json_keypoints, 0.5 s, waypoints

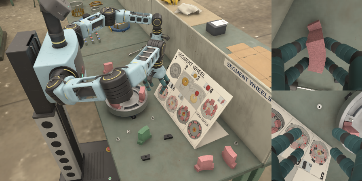R 472 -117 191, -1 0 -100, -86 51 0, 44, tips 18 -30 131, 19 30 131, -19 30 131, -19 -30 131. L 568 406 73, 0 -1 -100, -65 -76 0, 18, tips 19 16 131, 19 -18 131, -19 -18 131, -19 16 131. Base. Camera 332 -962 919, 4 76 -65, 99 -11 -7
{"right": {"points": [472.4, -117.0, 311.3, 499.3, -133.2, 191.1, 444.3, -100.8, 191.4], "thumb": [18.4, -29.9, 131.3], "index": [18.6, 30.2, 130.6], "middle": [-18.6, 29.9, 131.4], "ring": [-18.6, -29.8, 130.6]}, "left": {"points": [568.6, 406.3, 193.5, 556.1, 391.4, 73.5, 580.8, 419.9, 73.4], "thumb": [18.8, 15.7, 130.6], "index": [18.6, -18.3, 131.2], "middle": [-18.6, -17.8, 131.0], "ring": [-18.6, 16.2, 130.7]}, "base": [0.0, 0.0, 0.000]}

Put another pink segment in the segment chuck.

{"right": {"points": [471.5, -117.3, 311.6, 498.6, -133.6, 191.5, 443.4, -101.1, 191.8], "thumb": [18.1, -30.0, 130.7], "middle": [-18.6, 29.8, 131.5]}, "left": {"points": [493.6, 313.1, 267.0, 481.7, 309.6, 147.0, 504.1, 315.4, 146.9], "thumb": [18.6, -8.2, 118.6], "index": [18.6, 18.7, 109.2], "middle": [-18.6, 19.0, 109.1], "ring": [-18.6, -18.8, 109.7]}, "base": [0.0, -0.2, 0.000]}
